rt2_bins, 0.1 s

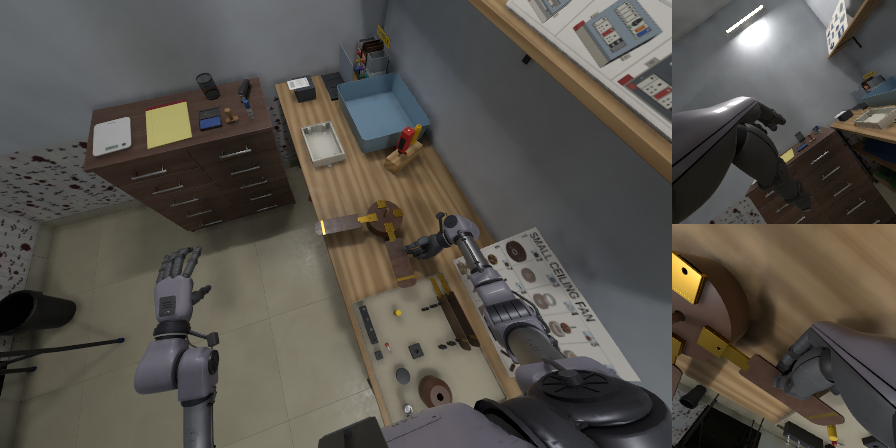R 387 -356 67, 8 97 -22, 1 -22 -98, 0, tips 15 39 124, 21 53 126, 5 53 125, -12 43 55, -28 40 51. L 448 280 328, 70 -12 -71, -70 12 -71, 96, tips 15 12 123, 26 -105 124, 5 -106 125, -16 -106 122, -40 -102 103. Base. Head -18 66. Camera 216 -18 915, 39 -13 -91, -31 -95 0

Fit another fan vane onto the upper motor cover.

0 128 128 128 128 128 128 255 128 127 128 128 129 128 128 128 128 128 128 128 128 128 128 128 128 128 128 128 128 0 128 128 128 128 128 128 128 128 128 128 128 128 128 128 128 128 128 128 128 128
